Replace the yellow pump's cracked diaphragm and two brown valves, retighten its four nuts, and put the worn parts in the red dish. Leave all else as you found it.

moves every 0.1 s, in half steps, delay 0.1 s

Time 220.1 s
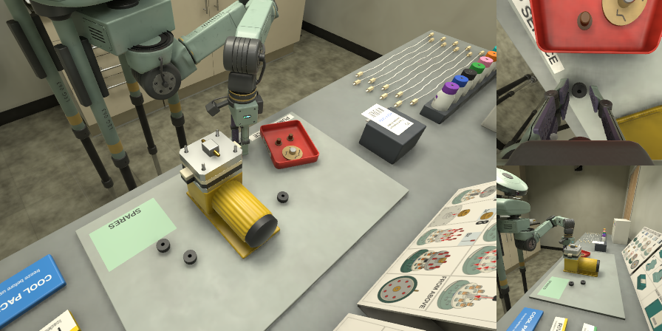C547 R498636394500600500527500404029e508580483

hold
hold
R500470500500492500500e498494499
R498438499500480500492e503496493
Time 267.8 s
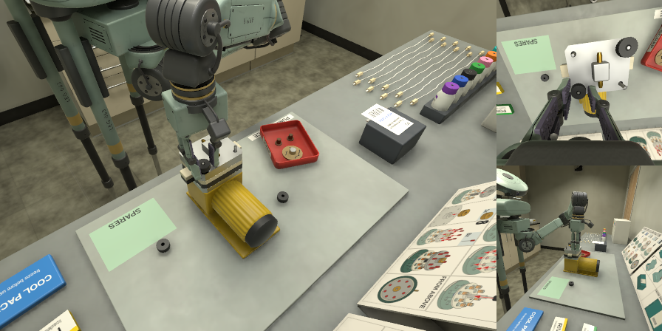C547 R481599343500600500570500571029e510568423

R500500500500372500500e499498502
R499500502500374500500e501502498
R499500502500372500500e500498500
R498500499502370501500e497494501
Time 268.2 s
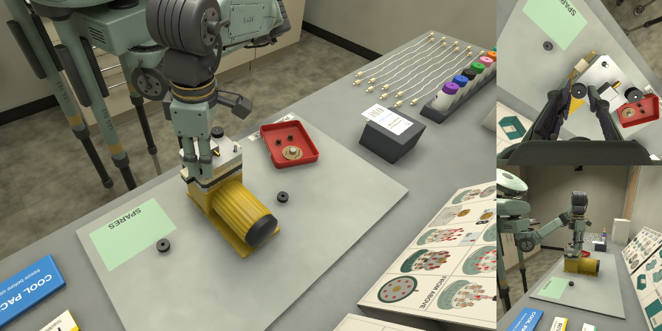C547 R480600343500600500489500599029e510568423

R498500499502380501500
R500500500500424500500e488480508
R500500500500468500500
hold
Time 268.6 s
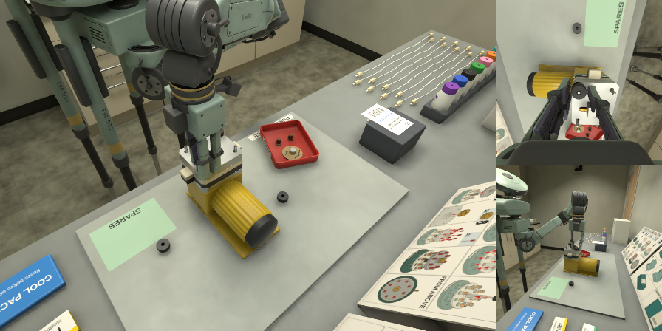C547 R480599343500600500429500570030e508565425

R501500498500500500500
hold
hold
R500500500500550500489
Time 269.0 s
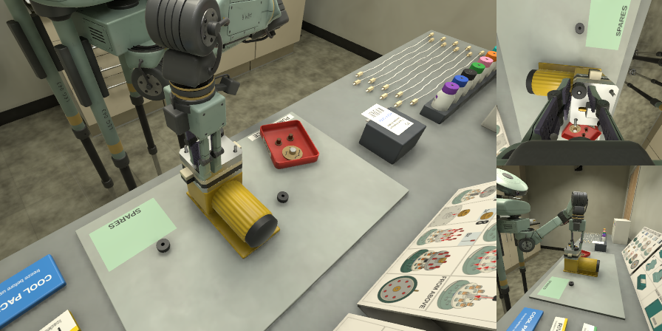C547 R480599343500600500428500569029e508565425

R499500502500600500500
R502502501500626500500e526556471
R502502501500626500500
R502502501500628500500e515542476
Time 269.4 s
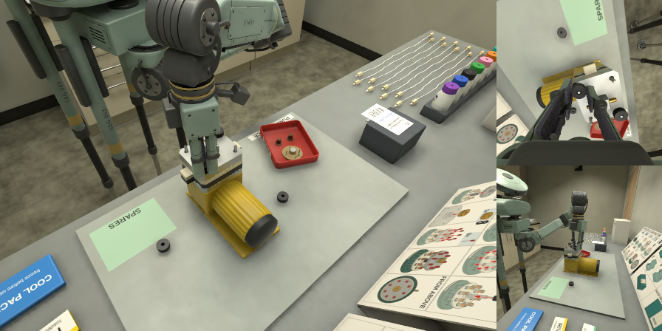C547 R480599343500600500487500599024e513574419

R500502500500626500500e507522486
R500502500500626500490e503504499
R502500501500628500500e503504499
R502500501500626500500e502504501
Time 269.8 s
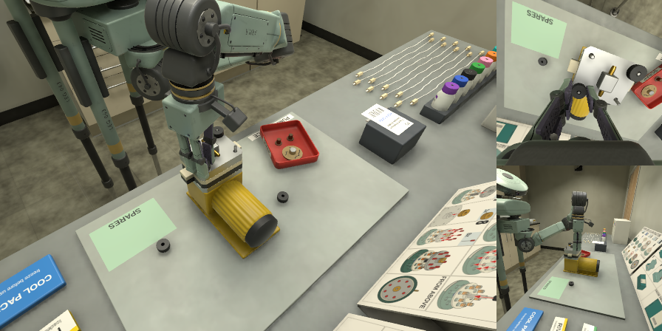C547 R480599343500600500568500573024e513576418

R502500501500628500500e499498502
R502500501500626500500e499494504
R502500501500624500500e500502500
R502500501500628500500e500502500
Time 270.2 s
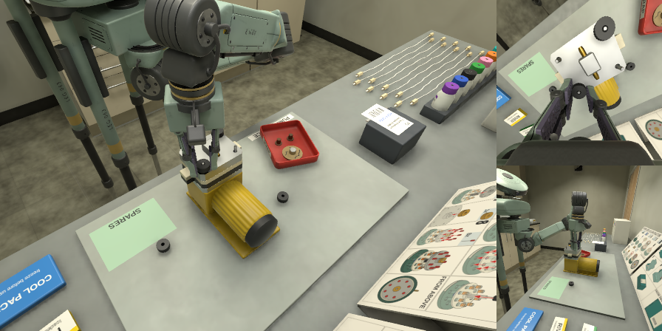C547 R480599343500600500600500493023e513576418

R502500501500614500510e501504498
R502500501500528500506
R502500501500438500500
R499500502500384500500
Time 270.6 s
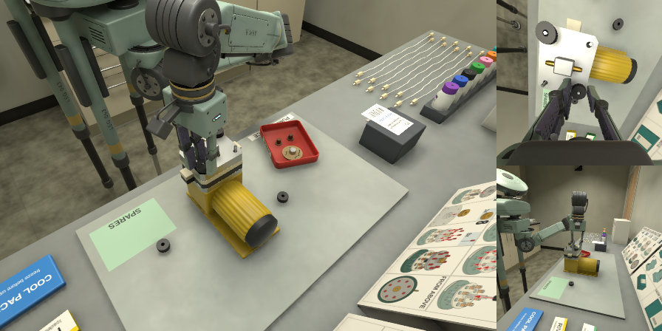C547 R481600343500600500586500449029e513574419

R499500502500372500500
R500500500500374500500e487470517
R500500500500374500500e496492505
R500500500500374500500e503506499
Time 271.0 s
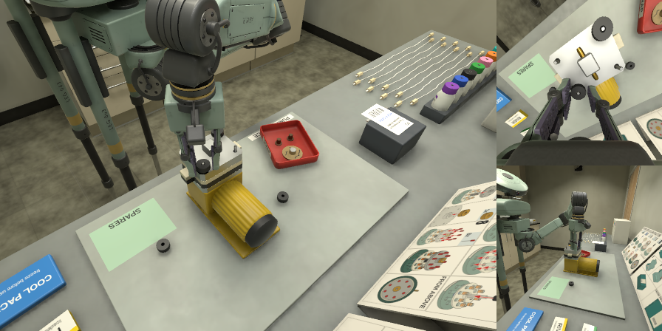C547 R481600343500600500594500534029e510568423

R499500502500374500500e500500500
R500498500500372500500e503502499
R498500499500374500500e501502498
R498500499500374500500e497498501
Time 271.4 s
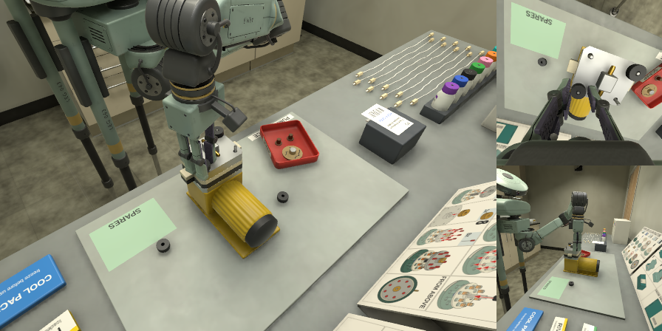C547 R481599343500600500532500595029e510568423

R498500499500374500500e497496501
R500500500500372500500e489480511
R500500500500382500500
R500500500500422500500
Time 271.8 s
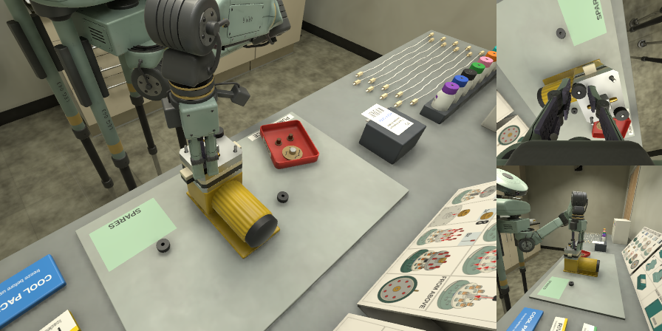C547 R480600343500600500447500585029e508564425

R500498500500468500500e496490505
hold
hold
R499500502500548500486
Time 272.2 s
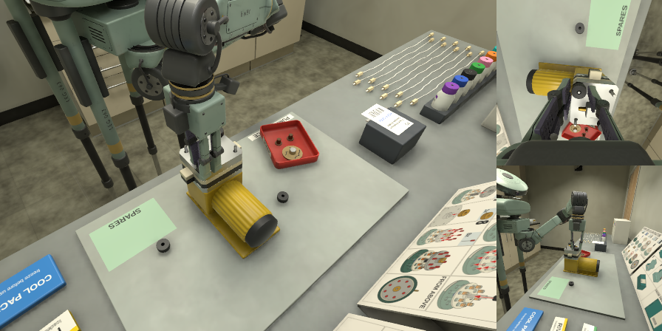C547 R480600343500600500428500569029e507563426

R499500502500594500500
R500502500500616500500
R500502500500616500500e524554471
R500502500500618500500
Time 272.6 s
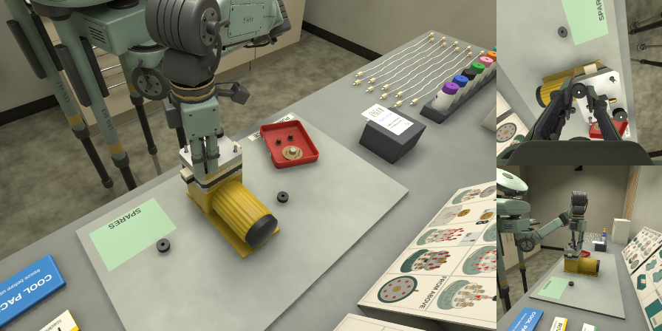C547 R480599343500600500482500598023e512571421

R500502500500620500500
R499502502500620500490e507522488
R499502502500620500500e499498502
R499502502502620501500e499496504
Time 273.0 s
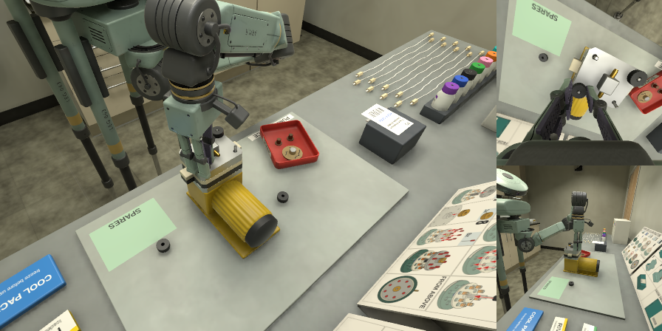C547 R481599343500600499560500580023e513576418

R501502503502614501500e499498502
R501502503502586501500
R501502503502560501500
R501502503502544501500e500498500
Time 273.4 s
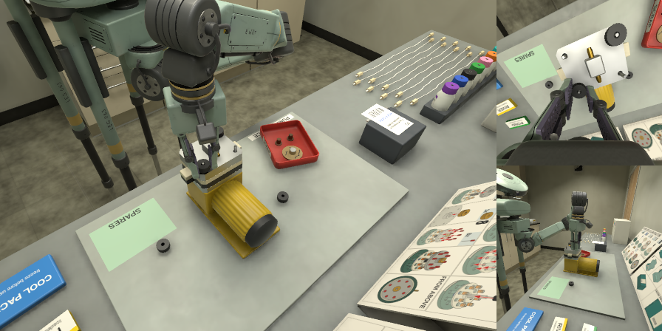C547 R480599342500600499598500522023e514578417

R501502503500540500500e496484509
R501502503500540500500
R500500500500500500500e500500500
hold
